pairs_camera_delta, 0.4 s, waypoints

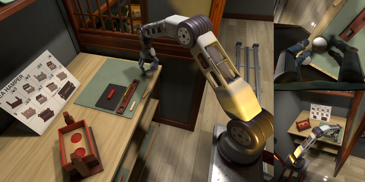R 80 -149 1200, 13 75 65, -95 29 -14, 53, tips 18 -34 146, 18 34 146, -18 34 146, -18 -35 146. Base. Camera 856, -10 -68 -72

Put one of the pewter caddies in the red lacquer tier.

position x=+3 y=+23 z=+25 rotation rx=+0.0 ry=+0.3 rz=+0.4 grip=+1 thumb thumb_x=+0 thumb_y=+1 thumb_z=+0 middle middle_x=+0 middle_y=+0 middle_z=+0 ring ring_x=+0 ring_y=+1 ring_z=+0 | base forward=+0 left=+0 turn_left=+0.0
